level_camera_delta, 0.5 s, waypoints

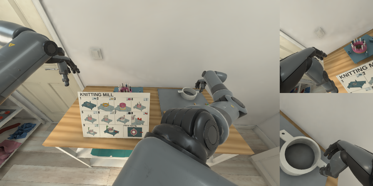R 534 540 647, 8 100 0, 2 -1 100, 39, tips 17 19 124, 26 75 124, 6 74 125, -13 41 67. L -347 256 407, -1 100 0, 15 0 -99, 96, tips 17 13 122, 29 -106 123, 6 -107 125, -18 -107 121. Base. Head -58 42. Camera 1422, 0 67 74, 100 0 0

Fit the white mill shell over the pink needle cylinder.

R499524495500500500499t500500500i500500501m500500500r500500500 L500501500 B500500500 E503499
